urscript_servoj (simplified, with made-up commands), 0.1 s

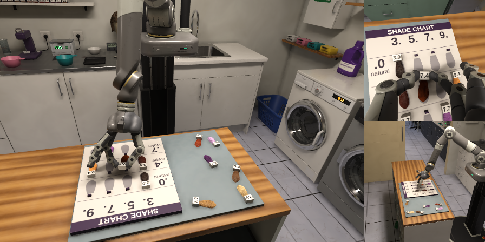R joints 22 52 -1 110 -5 -11 92, 623 -240 89, 42 -17 -89, -25 -97 7, 20, tips 0 -23 175, 30 95 176, 0 21 178, -30 96 175. Torso joints 968. Base. Camera 1218 -208 617, -81 24 -53, 26 97 4
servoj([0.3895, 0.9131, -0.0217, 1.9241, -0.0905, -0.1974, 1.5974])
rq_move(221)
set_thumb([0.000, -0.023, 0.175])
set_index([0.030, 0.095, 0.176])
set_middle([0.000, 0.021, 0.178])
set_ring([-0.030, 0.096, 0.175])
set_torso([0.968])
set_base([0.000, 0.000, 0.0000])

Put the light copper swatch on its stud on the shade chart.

servoj([0.6048, 0.9328, 0.0998, 1.9047, -0.3893, -0.1837, 1.5827])
rq_move(245)
set_thumb([0.000, -0.014, 0.172])
set_index([0.030, 0.096, 0.176])
set_middle([0.000, 0.007, 0.173])
set_ring([-0.030, 0.094, 0.176])
